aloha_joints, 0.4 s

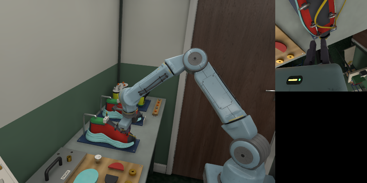R joints 36 40 39 101 150 -63 51, 574 -136 119, 3 -22 -98, -15 -97 21, 14. Torso joints 506. Camera 367 722 630, 19 -92 -33, -97 -22 7
[0.635, 0.702, 0.672, 1.755, 2.615, -1.096, 0.897, 0.19, 0.506]

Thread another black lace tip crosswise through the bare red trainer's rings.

[0.644, 0.718, 0.692, 1.752, 2.516, -1.014, 0.898, 0.19, 0.506]
